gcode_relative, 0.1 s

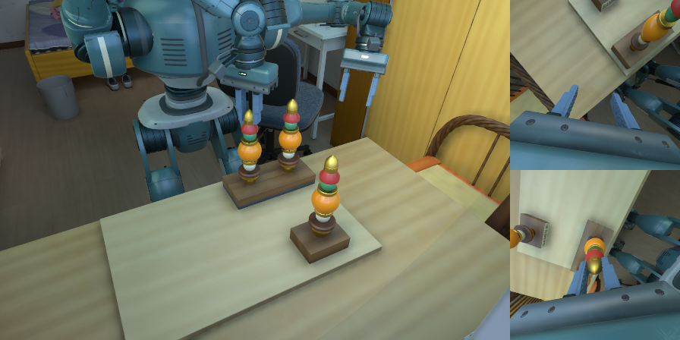R 337 33 1014, 0 0 -100, -81 -59 0, 25. L 306 357 968, 27 -32 -91, -77 -64 0, 60. Base. Camera 958 -255 1404, -71 34 -62, 44 90 0

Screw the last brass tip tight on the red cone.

T1 G91 G1 X0.0 Y0.0 Z0.0 A-0.2 B0.0 C9.4 S40.0
